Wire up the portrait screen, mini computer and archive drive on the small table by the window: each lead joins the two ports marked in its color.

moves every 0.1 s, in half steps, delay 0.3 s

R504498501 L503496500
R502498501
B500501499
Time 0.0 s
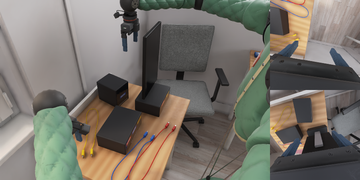C539 R491621493500600500542500591110e595582562 L441647349500600500458500409110e496607235

R500496500 L503498503 B499502498
R497496500500498500500 B499503497
R497496500 B499503496
R497498500500498500500 L503496500 B498504495
R496498502 B498506495
R493498502499498502500 B498507494
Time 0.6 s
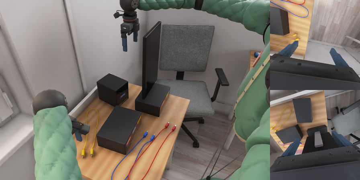C539 R491621493500600500542500591110e596582562 L441647349500600500457500410110e495607235

R490496500500496500500 B498507493
R490498500500496500500 B497507492
R490498502500496500500 B497508491
R490498502502496501500 B497509490
R487496500502496501500 B497510489
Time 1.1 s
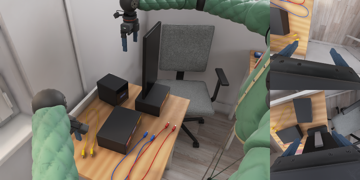C539 R491621493500600500542500591110e597582558 L440647350500600500455500410110e492607235

R486498499499496502500 B496511488
R486498499499496502500 B496511488
R486496501500494500500 B496512488
R483496502500494500500 B496513487
R482498501500494500500 B495513486
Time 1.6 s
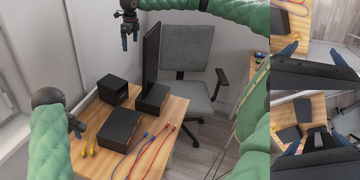C539 R491621493500600500542500591110e601583553 L439647352500600500452500412110e486607235

R483498499500494500500 B495513486
R483498502500494500500 B495514485
R482498501500494500500 B495515485
R480496499500494500500 B495515485
R477496500500494500500 B495515484
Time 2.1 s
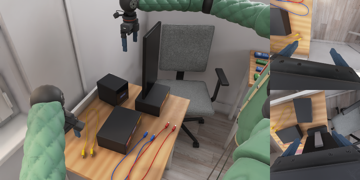C539 R491621493500600500542500591110e605583546 L437647355500600500447500415110e478607236

R479498501500494503500 B495516483
R479498501500494503500 B495516483
R480498499500492500500 B495516484
R479498501500492500500e463498488 B494516483
R477498500500494500500e469496490 B494516482
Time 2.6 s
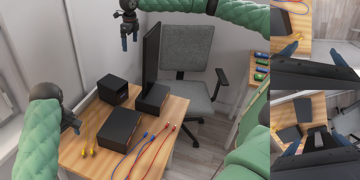C539 R491621493500600500542500591110e609583537 L435647358500600500442500418110e469607237

R478496498500494500500 B495516483
R479496501500494500500 B495516483
R477498502500494500500 B494516483
R477498500502492501500 B494516483
R478496498500492503500 B495516483
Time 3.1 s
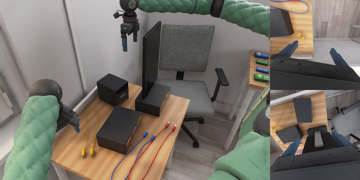C539 R491621492500600500542500591110e612582527 L433647362500600500437500422110e459606238

R480494499499494502500 B495516484
R480498502500494500500 B495515485
R480498499500494500500 B495515484
R480498499500494500500 B495515484
R482496501502494501500 B495514485
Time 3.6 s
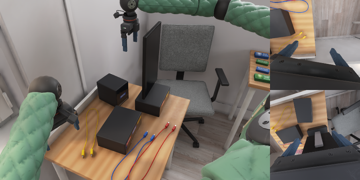C539 R491621493500600500542500591110e614581517 L432647365500600500432500427110e450606241

R483496499502494501500 B495514486
R483496499500494500500 B496513486
R483496499500494500500 B496512487
R484498500 B496512487
R486498499499496502500 B496512487
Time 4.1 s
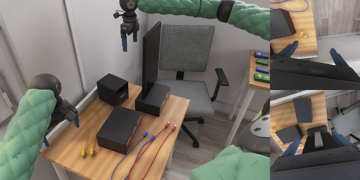C539 R491621492500600500542500591110e616581508 L431647369500600500428500431110e441606243

R487496500499494502500 B496512488
R488496498 B496510490
R488496498502496501500 B496509490
R490498500 B497509490
R492498501500496500500 B498509491
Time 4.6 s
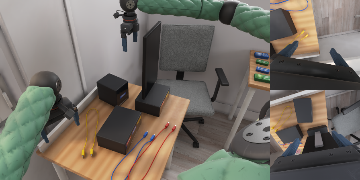C539 R491621493500600500542500591110e617581501 L430647372500600500425500434110e434606246

R490498500 B498507493
R490498500500498500500 B497506493
R496496499500498500500 B498506494
R500496500500498500500 B498505495
R497496500500498500500 B498504496
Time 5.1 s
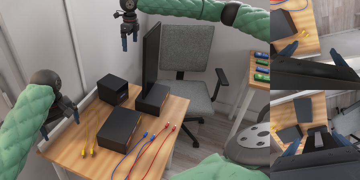C539 R490621492500600500542500591110e617581495 L429647374500600500422500437110e429606248

R498498499 B499503497
B500502497
R500498500
B500501500
hold
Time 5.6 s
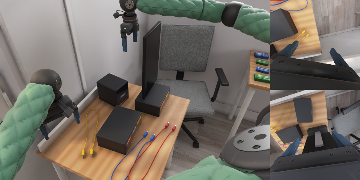C539 R491621492500600500542500591110e617581493 L429647374500600500421500438110e427606249

hold
hold
hold
L504498501
L516504505499504502500
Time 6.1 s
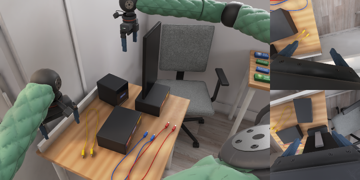C539 R490621492500600500542500591110e617581492 L429647375500600500421500439110e426606249

L533512514496510502500
L557524525492520504500
L576534533491526505487
L590538535492530504500
L593538532493530502475
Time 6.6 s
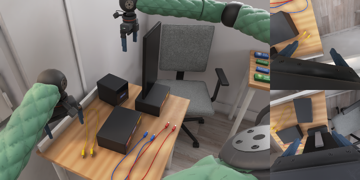C539 R490621492500600500542500591110e617581492 L433650377499600498418498443110e426608251

L597538527493530502500
L599536521494530501489
L601534518496528499500e502524561
L601534515498528499489e498508560
L604534512500528497500e505520558
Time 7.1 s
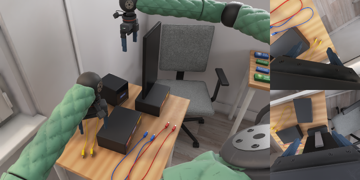C539 R490621492500600500542500591110e617581492 L458661385495599491405492468075e427620268

L606534509500528497489
L601534509500528497500
L600536514500528497488
L590536522501528496500
L579538530501528496496
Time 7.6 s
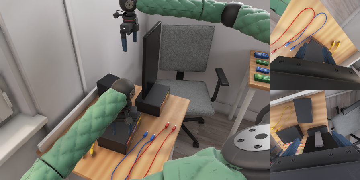C539 R490621492500600500542500591110e617581492 L485671389494599491400493495052e428627283

L568544540501530496500
L555544550501530496500
L542546560504530495500
L531548569504530495500
L521550576504530495500e521512563
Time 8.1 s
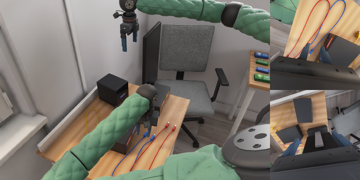C539 R490621492500600500542500591110e616581492 L507683397495600493403497523036e435639299

L511548578504530495500
L505536563505524497500
L504522539504514498500
L502506517
L500498503503502500500
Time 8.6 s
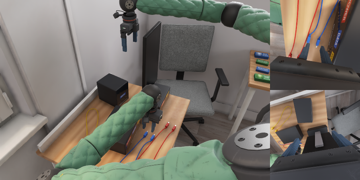C539 R491621493500600500542500591110e616581492 L513697418498600497413500549036e441643315

hold
hold
L500498500
hold
hold
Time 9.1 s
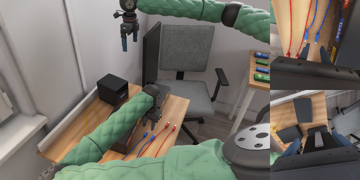C539 R491621492500600500542500591110e617581492 L513699421499600499415499553036e442644318

L501496498
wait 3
L501502498500500500494
L501508498500500500488
L501516498
L500522500501500498500
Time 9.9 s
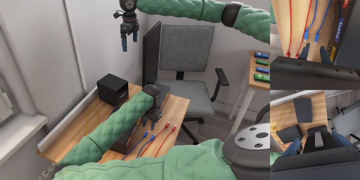C539 R491621493500600500542500591110e617581492 L513699421499600499415499553036e442644318

L500524500
L501522498
L501518498
L501512498501500498497
hold
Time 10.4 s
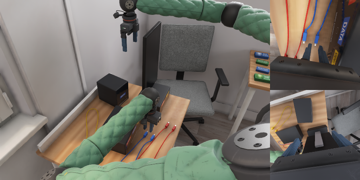C539 R491621493500600500542500591110e616581492 L513704421499600499415500553024e443646317

hold
L501498498500500500479
hold
hold
hold
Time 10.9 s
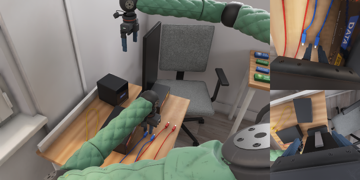C539 R491621493500600500542500591110e617581492 L513707421500600500415500553021e444647316

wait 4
L503496497
hold
hold
L501498498
hold
R501494496
R501486486500502503500 L501490498
R501474473502504504500 L501482498
R500456456502506507500 L501472498
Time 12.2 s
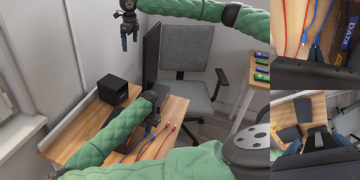C539 R491621493500600500542500591110e616581492 L513707421500600499415501553003e444647316

R499438438503506513497 L501462498
R500428428501508514500 L503462497502498494500
R499424422501510514489e493480499 L503466497503494487500
R498426423503510513500 L501476496502490481500
R496426425501510514491 L502482494505488478500
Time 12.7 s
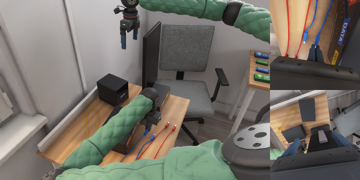C539 R490613484494600502546501589110e618579493 L513702421500600499415501553003e443646317

R498428423501508514500 L503488493505486475500
R501432426501508514492 L502486494503486474500
R506446433501510514500 L502486494503488474500
R512464438500510516491e500494500 L502486494503488474500
R517480444500508516500 L505486494503486474500
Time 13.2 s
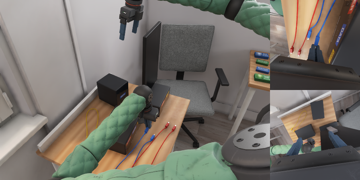C539 R489593463481598505553506584090e617572493 L513696420518598504412514545003e441646309

R522496448500508516491 L505484494502486476500
R527516455500508516500 L502484494503486477500
R531532461500508516492 L502484494503484477500
R539552467499510517500 L503484493502484476500e502506466
R544566471501510518491 L502480491502484476500
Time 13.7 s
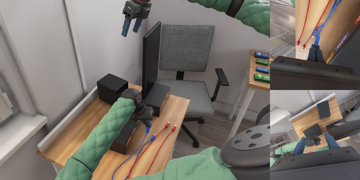C539 R492585446468594509559513580064e618570493 L514693418540591509413535534003e442649298

R549578475501508518500 L503480490502482476500
R547580477499508517491 L502480491503482477500
R549584475499508517500e564570498 L500480490503480477500
R546582475499508517492e563566495 L499480489502478478500
R544586474499508517500 L494478488504474480500
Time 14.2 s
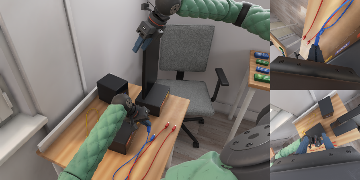C539 R502600437454588513563523574047e631583494 L514688416558579519419554522003e442650286

R538582472499508517495 L494476488505472484500
R532582467499508517500 L493476489507470485500
R527582463500506516500e536574478 L490476490507468485500
R523586459502506517500e531578474 L488476490509466486500
R514582457502508517500e521582471 L488478490509470489500
